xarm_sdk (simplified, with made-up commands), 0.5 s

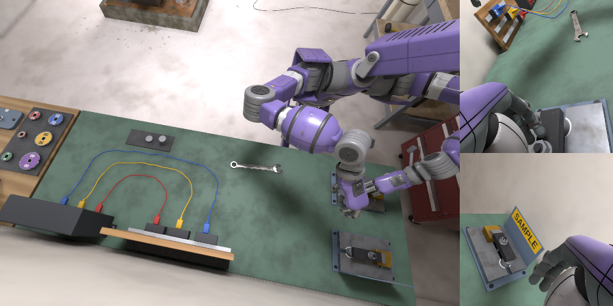R 559 -139 243, 0 0 -100, 90 43 0, 48, tips 15 15 124, 24 78 126, 6 78 125, -10 40 66. L 472 77 88, 0 0 -100, -36 93 0, 29, tips 15 -25 125, 24 -69 125, 6 -69 125, -10 -40 66. Base. Camera 694 -506 878, -40 3 -91, -2 100 4
right.set_servo_cartesian([559.3, -139.0, 243.2, -180.0, 0.0, 115.2])
right.set_gripper_position(422)
right.move_thumb(14.8, 15.3, 124.5)
right.move_index(24.2, 77.9, 125.9)
right.move_middle(6.4, 77.8, 125.5)
right.move_ring(-10.0, 40.4, 65.7)
left.set_servo_cartesian([471.5, 77.5, 88.0, 179.9, 0.0, -158.8])
left.set_gripper_position(259)
left.move_thumb(14.8, -24.6, 124.7)
left.move_index(23.9, -68.5, 125.1)
left.move_middle(6.0, -69.1, 124.8)
left.move_ring(-9.9, -40.0, 65.8)
base.move(0.0, 0.0, 0.0)

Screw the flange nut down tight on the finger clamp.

right.set_servo_cartesian([559.9, -139.3, 242.4, -180.0, 0.0, 115.2])
right.move_thumb(14.9, 14.5, 124.5)
right.move_index(24.6, 78.0, 125.9)
right.move_middle(6.3, 77.7, 125.4)
right.move_ring(-10.0, 40.4, 65.2)
left.set_servo_cartesian([471.5, 77.6, 87.5, 179.8, 0.1, -133.4])
left.set_gripper_position(256)
left.move_thumb(14.9, -24.6, 124.7)
left.move_index(24.0, -69.1, 124.7)
left.move_middle(5.9, -69.1, 124.8)
left.move_ring(-9.9, -40.6, 65.5)
base.move(-0.1, -0.2, 0.0)
